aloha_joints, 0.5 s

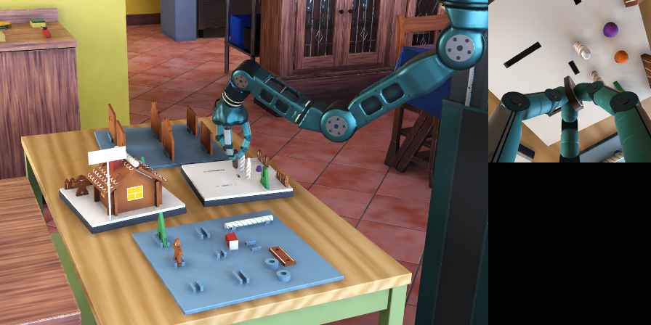R joints 64 44 73 -16 -84 -163, 296 -518 93, -8 5 -100, -9 99 6, 4, tips 0 -8 150, 12 7 153, -7 4 151. Torso joints 602. Base. Camera 1558 826 783, -65 -67 -36, -72 69 2
[1.110, 0.775, 1.276, -0.274, -1.464, -2.851, 0.02, 0.000, -0.008, 0.150, 0.012, 0.007, 0.153, -0.007, 0.004, 0.151, 0.602, 0.000, 0.000, 0.000]

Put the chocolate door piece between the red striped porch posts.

[1.129, 0.731, 1.305, -0.273, -1.431, -2.861, 0.00, 0.000, -0.001, 0.147, -0.004, -0.002, 0.144, 0.004, -0.002, 0.144, 0.602, 0.000, 0.000, 0.000]
